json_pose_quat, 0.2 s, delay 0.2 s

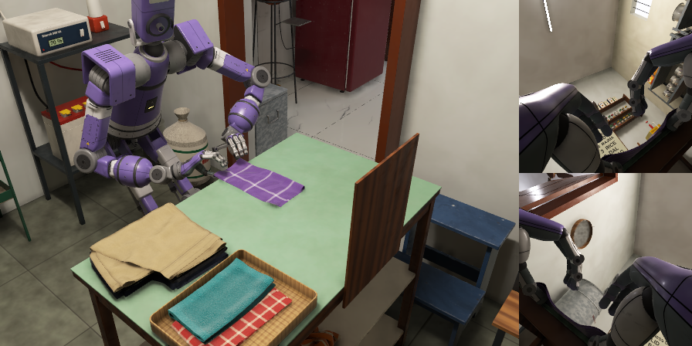R 464 -39 824, 81 47 -34, 19 33 93, 35, tips 15 21 124, 21 72 125, 4 71 125, -12 72 121. L 466 51 825, 82 -46 -34, -20 33 -92, 34, tips 15 -22 124, 21 -71 126, 4 -71 125, -13 -70 122. Base. Camera 1569 -1061 1766, -56 62 -54, 75 66 -2
{"right": {"position": [0.464, -0.039, 0.824], "rotation": [0.333, 0.339, 0.744, 0.471], "gripper": 0.035, "thumb": [0.015, 0.021, 0.124], "index": [0.021, 0.072, 0.125], "middle": [0.004, 0.071, 0.125], "ring": [-0.012, 0.072, 0.121]}, "left": {"position": [0.466, 0.051, 0.825], "rotation": [0.339, -0.344, 0.742, -0.464], "gripper": 0.034, "thumb": [0.015, -0.022, 0.124], "index": [0.021, -0.071, 0.126], "middle": [0.004, -0.071, 0.125], "ring": [-0.013, -0.070, 0.122]}, "base": [0.000, 0.000, 0.000]}

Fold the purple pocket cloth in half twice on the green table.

{"right": {"position": [0.465, -0.039, 0.823], "rotation": [0.315, 0.350, 0.752, 0.462], "gripper": 0.023, "thumb": [0.015, 0.027, 0.124], "index": [0.021, 0.065, 0.125], "middle": [0.004, 0.063, 0.125], "ring": [-0.012, 0.066, 0.121]}, "left": {"position": [0.466, 0.053, 0.823], "rotation": [0.324, -0.353, 0.749, -0.458], "gripper": 0.021, "thumb": [0.015, -0.028, 0.124], "index": [0.021, -0.062, 0.126], "middle": [0.004, -0.065, 0.125], "ring": [-0.013, -0.061, 0.122]}}
